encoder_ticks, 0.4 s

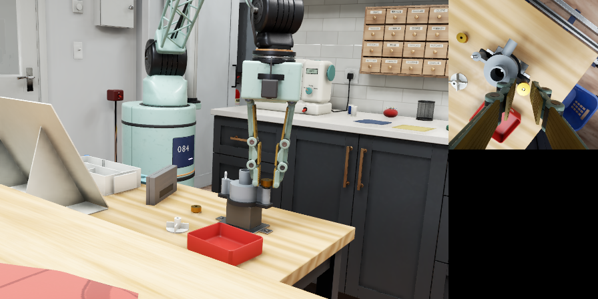R joints 32 50 80 0 49 32, 803 -492 950, 0 -1 -100, 90 43 0, 30. Torso joints 153. Camera 1314 -1351 1196, -58 79 -19, 80 60 4
2417,2621,2963,2045,2605,2413,30,153

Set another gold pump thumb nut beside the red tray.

2416,2621,2962,2042,2605,2857,30,153
